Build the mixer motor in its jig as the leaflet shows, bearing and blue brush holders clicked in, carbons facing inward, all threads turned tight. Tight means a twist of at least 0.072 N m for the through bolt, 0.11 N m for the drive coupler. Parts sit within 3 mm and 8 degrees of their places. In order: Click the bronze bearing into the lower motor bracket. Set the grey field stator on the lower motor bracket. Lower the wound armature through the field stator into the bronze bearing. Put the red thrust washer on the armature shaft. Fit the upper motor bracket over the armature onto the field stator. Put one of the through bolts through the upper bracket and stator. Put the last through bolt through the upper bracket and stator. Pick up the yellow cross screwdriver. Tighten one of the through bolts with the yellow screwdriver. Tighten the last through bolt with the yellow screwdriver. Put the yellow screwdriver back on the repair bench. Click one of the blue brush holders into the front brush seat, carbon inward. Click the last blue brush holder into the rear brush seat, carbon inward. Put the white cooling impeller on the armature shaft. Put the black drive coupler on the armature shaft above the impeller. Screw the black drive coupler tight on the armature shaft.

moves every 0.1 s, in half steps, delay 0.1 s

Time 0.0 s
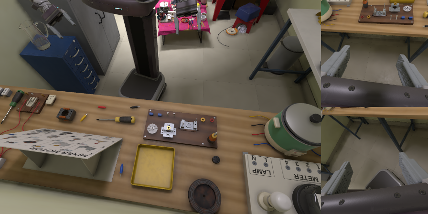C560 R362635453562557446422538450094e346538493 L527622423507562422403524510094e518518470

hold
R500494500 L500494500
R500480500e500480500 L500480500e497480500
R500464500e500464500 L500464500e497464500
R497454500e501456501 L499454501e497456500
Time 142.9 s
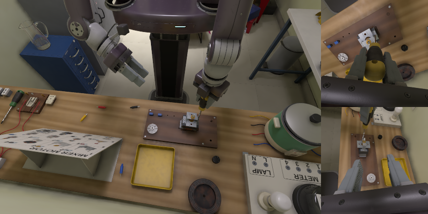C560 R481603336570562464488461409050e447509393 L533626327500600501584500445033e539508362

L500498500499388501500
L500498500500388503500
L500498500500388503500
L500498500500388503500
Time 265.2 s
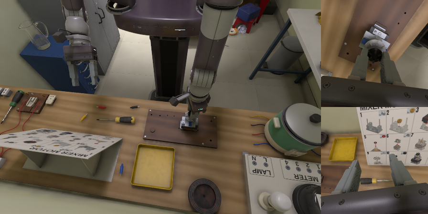C560 R427609337503563422400500496058e440510406 L526648328500600500505500600027e531524348

L503510503500614500500
L501510504499614499500
L501510504499616499500
L500510503500616497500
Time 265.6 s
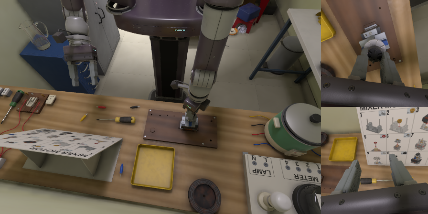C560 R427609336503563422400500496058e440510406 L526648328500600500579500561027e531524349

L501510504501614499500
L501510504500614500500
L501510504500616500500
L501510504500616497500
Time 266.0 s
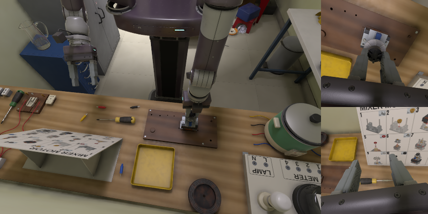C560 R427609336503563422400500496058e440510406 L526648328500600500598500479027e531524349

L503510503499614499500
L503510503500614500500
L503510503500616497500
L503510503499614499500
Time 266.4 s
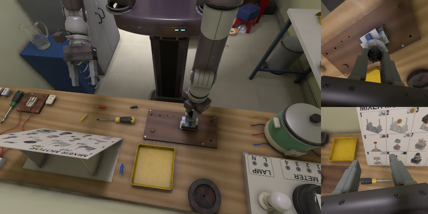C560 R427609336503563422400500496058e440510406 L526648328499600500556501417027e532524349

L503510503499614499500
L503510503499614499500
L503510503499614499500
L504510501499614499500
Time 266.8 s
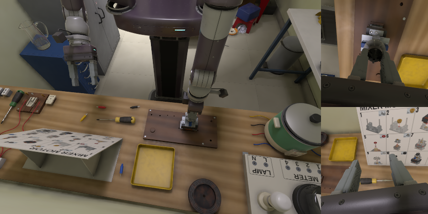C560 R427609336503563422400500496058e440510406 L526648328500600500463500407027e531524349

L504510501499616499500
L501510501499616499500
L501510501499614499500
L503508500500588500500
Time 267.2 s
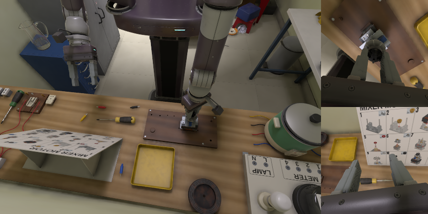C560 R427609336503563422400500496058e440510406 L526648328500600500405501469027e531524349

L503504500499544501500
L501502501
hold
hold
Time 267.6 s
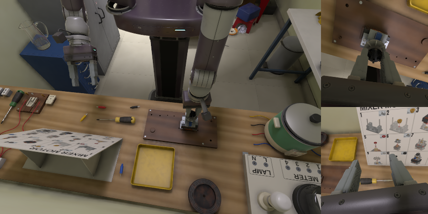C560 R427609336503563422400500496058e440510406 L526648328500600500400500498027e531524349

L501500501500500500512
hold
hold
hold
